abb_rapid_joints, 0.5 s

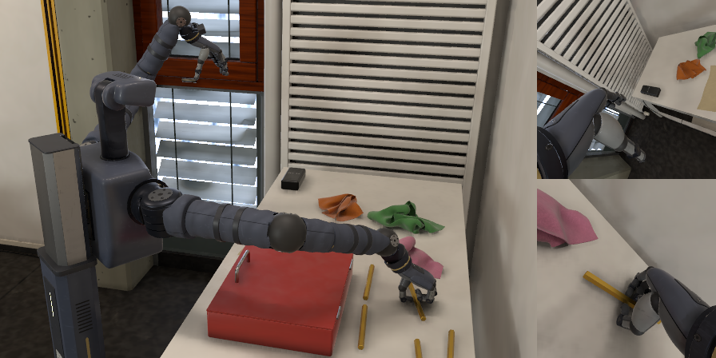R joints 99 65 -122 64 -105 42 -129, 609 -613 796, 0 0 -100, 79 -62 0, 7, tips 17 28 106, 18 58 107, 6 43 74, -10 41 66, -22 39 60. L joints 118 38 -55 72 73 -115 28, 542 281 1271, 0 0 -100, -100 0 0, 96, tips 15 12 123, 21 -106 124, 4 -106 125, -13 -107 122, -28 -104 102. Torso joints 575. Base. Camera -597 -1512 1747, 57 73 -38, 79 -61 0
T_ROB_R: MoveAbsJ [99.2,64.7,-122.5,63.6,-104.8,42.0,-129.4], vmax, fine, tool0;
T_ROB_R: g_MoveTo 7.1;
T_ROB_R: Set_thumb [17.1,28.5,106.3];
T_ROB_R: Set_index [18.4,57.7,107.3];
T_ROB_R: Set_middle [6.4,43.4,74.2];
T_ROB_R: Set_ring [-9.7,40.6,66.3];
T_ROB_R: Set_little [-21.6,39.0,59.9];
T_ROB_L: MoveAbsJ [117.5,37.6,-55.1,71.8,72.6,-114.8,28.2], vmax, fine, tool0;
T_ROB_L: g_MoveTo 96.0;
T_ROB_L: Set_thumb [15.0,12.0,123.1];
T_ROB_L: Set_index [21.1,-105.7,124.2];
T_ROB_L: Set_middle [4.0,-106.2,125.3];
T_ROB_L: Set_ring [-12.6,-106.9,121.5];
T_ROB_L: Set_little [-28.2,-104.4,102.2];
Set_torso [574.7];
Set_base [0.0,0.0,0.0];

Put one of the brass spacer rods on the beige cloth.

T_ROB_R: MoveAbsJ [99.0,64.6,-122.5,63.4,-104.6,42.0,-129.6], vmax, fine, tool0;
T_ROB_R: g_MoveTo 0.0;
T_ROB_R: Set_thumb [18.0,36.4,104.4];
T_ROB_R: Set_index [19.1,52.5,105.4];
T_ROB_R: Set_middle [6.4,43.5,69.0];
T_ROB_R: Set_ring [-9.7,40.5,61.0];
T_ROB_R: Set_little [-20.0,39.0,54.7];
T_ROB_L: MoveAbsJ [117.5,37.5,-55.1,71.7,72.6,-114.8,28.2], vmax, fine, tool0;
